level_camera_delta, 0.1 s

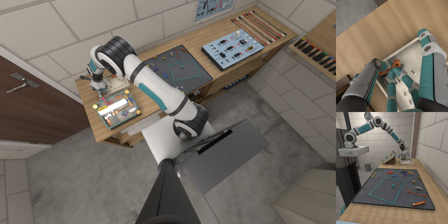R -536 769 487, -39 92 1, 78 33 54, 6, tips 0 -11 146, 89 -29 145, 5 8 145, -7 10 146, -89 -29 145. Base. Camera 824, 0 93 36, 100 0 0

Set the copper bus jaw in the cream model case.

R500500500500499500494t500517490i500500500m495486491r505488493l500500500 B500500500
